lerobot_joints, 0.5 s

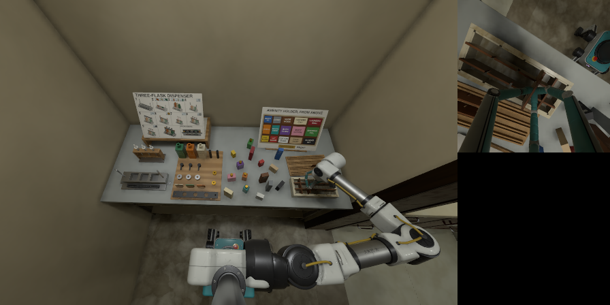R joints 90 84 -106 116 84 -75 -58, 428 -478 75, -2 2 -100, -1 100 2, 0, tips 0 -8 198, 3 3 199, -4 3 199. Torso joints 410. Base. Camera 52 -9 1099, 50 2 -87, 3 -100 -1
{"j1.pos": 89.7, "j2.pos": 84.2, "j3.pos": -106.1, "j4.pos": 116.0, "j5.pos": 83.8, "j6.pos": -75.1, "j7.pos": -57.8, "grip.pos": 0, "thumb_x.pos": 0.0, "thumb_y.pos": -8.4, "thumb_z.pos": 197.8, "index_x.pos": 3.2, "index_y.pos": 3.2, "index_z.pos": 198.8, "middle_x.pos": -3.7, "middle_y.pos": 3.3, "middle_z.pos": 198.7, "t1.pos": 410.3, "forward.pos": 0.0, "left.pos": 0.0, "turn_left.pos": 0.0}

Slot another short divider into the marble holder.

{"j1.pos": 87.7, "j2.pos": 83.0, "j3.pos": -106.9, "j4.pos": 114.6, "j5.pos": 83.0, "j6.pos": -72.9, "j7.pos": -57.8, "grip.pos": 28, "thumb_x.pos": 0.0, "thumb_y.pos": 19.6, "thumb_z.pos": 185.1, "index_x.pos": -32.7, "index_y.pos": -19.2, "index_z.pos": 176.4, "middle_x.pos": 30.5, "middle_y.pos": -17.0, "middle_z.pos": 177.2, "t1.pos": 410.3, "forward.pos": 0.0, "left.pos": -0.1, "turn_left.pos": 0.0}
